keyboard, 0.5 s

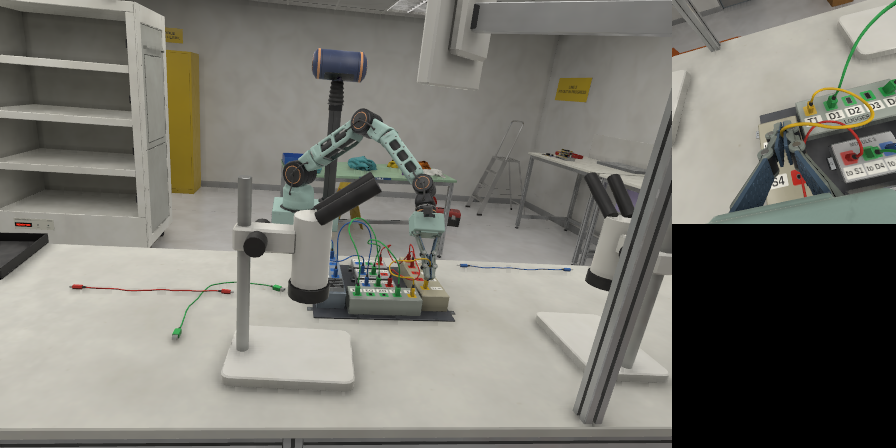R 313 499 1145, 4 77 -64, -100 -2 -8, 2. Base. Camera 606, 2 31 95, 100 -8 0

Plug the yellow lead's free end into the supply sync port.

> d1 s1 z17
